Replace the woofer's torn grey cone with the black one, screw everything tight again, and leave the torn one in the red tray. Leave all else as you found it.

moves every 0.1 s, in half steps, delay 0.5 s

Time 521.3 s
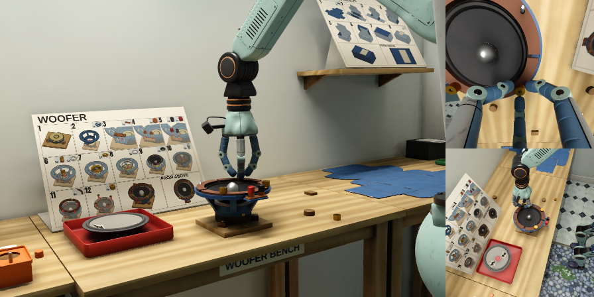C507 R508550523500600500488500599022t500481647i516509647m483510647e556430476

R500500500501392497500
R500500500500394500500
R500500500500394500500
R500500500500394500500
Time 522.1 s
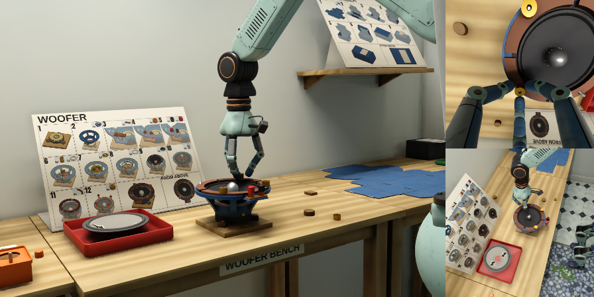C507 R508550523500600500402500482022t500481647i516509647m483510647e556430476

R500500500500402500500
R500500500500438500500
R500500500500478500500
hold
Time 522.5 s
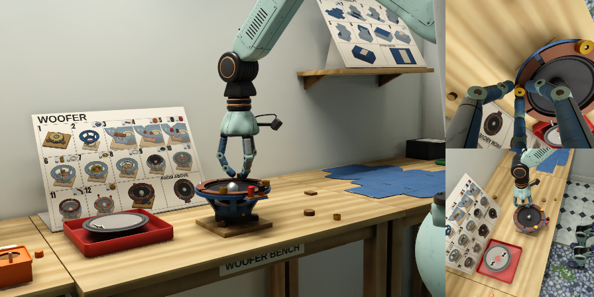C507 R508550523500600500446500416022t500481647i516509647m483510647e556430476

hold
Rt500506500i495497500m505497500
hold
Rt500506500
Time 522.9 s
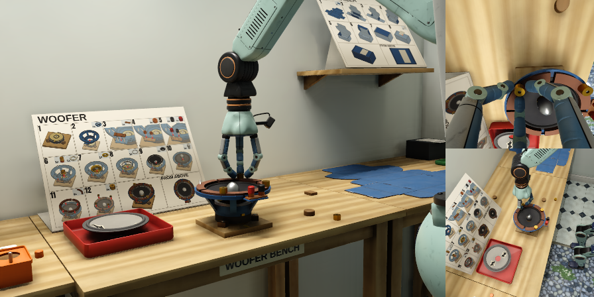C507 R508550523500600500500500400022t500481647i516509647m483510647e556430476

Rt500501500i495497500m505497500
Rt500504498i496498498m504498498
Rt500507496i492495495m508495495
Rt500511494i488493492m512493492
Rt500510495
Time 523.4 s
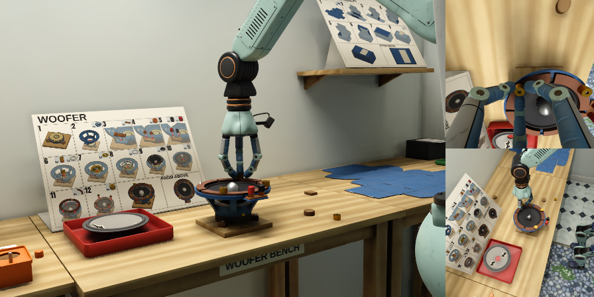C507 R508550523500600500501500400015t500485647i514508647m486508647e556430476

R500500500500508500500i489494494m511494494
R500500500500546500500
R500500500500586500500i489495494m511493494
R500500500500602500500
R500500500500604500500
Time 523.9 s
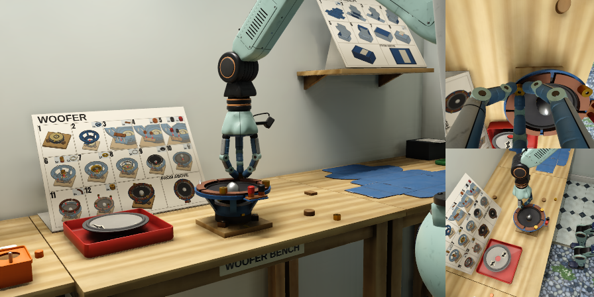C507 R508550523500600500501500400011t500487647i512506647m488507647e556430476

R500500500500606500500
R500500500500608500500
R500500500500608500500
R500500500501608502500
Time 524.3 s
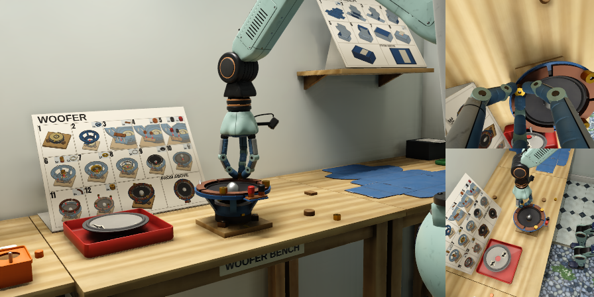C507 R508550523500600500467500406011t500487646i512506646m488507646e556430476

R500500500501606502500
R500500500498606501500
R501500502498608501500
R501500502500608500500
